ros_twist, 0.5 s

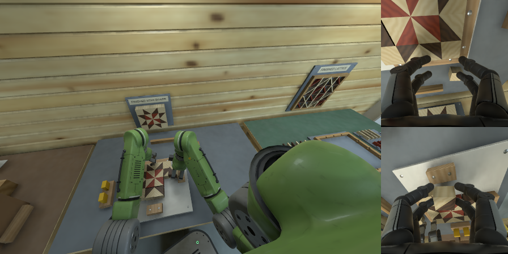R 410 -139 96, 11 17 -98, -85 53 0, 39, tips 18 -27 147, 18 27 146, -18 28 147, -18 -28 147. L 551 -12 93, 23 4 -97, 40 91 13, 53, tips 18 35 147, 18 -35 146, -18 -35 146, -18 34 146. Base. Camera 103 -42 723, 62 -36 -70, -50 -86 0

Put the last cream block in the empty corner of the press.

right_twist: {linear: {x: -0.065, y: 0.068, z: 0.001}, angular: {x: 0.00, y: 0.00, z: 0.35}}
right_gripper: {position: 0.039}
right_thumb: {thumb_x: 0.000, thumb_y: 0.000, thumb_z: 0.000}
right_index: {index_x: 0.000, index_y: 0.000, index_z: 0.000}
right_middle: {middle_x: 0.000, middle_y: -0.002, middle_z: 0.000}
right_ring: {ring_x: 0.000, ring_y: 0.002, ring_z: -0.003}
left_twist: {linear: {x: 0.192, y: 0.007, z: -0.009}, angular: {x: -0.18, y: 0.08, z: -0.05}}
left_gripper: {position: 0.053}
left_thumb: {thumb_x: 0.000, thumb_y: 0.000, thumb_z: 0.000}
left_index: {index_x: 0.000, index_y: 0.000, index_z: 0.000}
left_middle: {middle_x: 0.000, middle_y: 0.000, middle_z: 0.000}
left_ring: {ring_x: 0.000, ring_y: 0.000, ring_z: 0.000}
cmd_vel: {linear: {x: 0.000, y: 0.000}, angular: {z: 0.000}}
